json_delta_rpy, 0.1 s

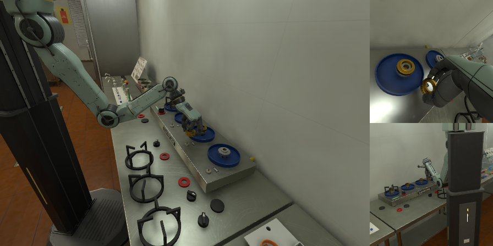R 657 107 142, -1 1 -100, 90 -44 -1, 44, tips 20 23 149, 31 86 150, 8 86 150, -13 51 67. Base. Camera 689 -642 603, -8 87 -48, 99 11 4

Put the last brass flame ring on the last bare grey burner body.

{"arm": {"position": {"x": 20.4, "y": -12.2, "z": 2.4}, "rotation": {"roll": 0.0, "pitch": -0.2, "yaw": 0.9}, "grip": 0.26}}
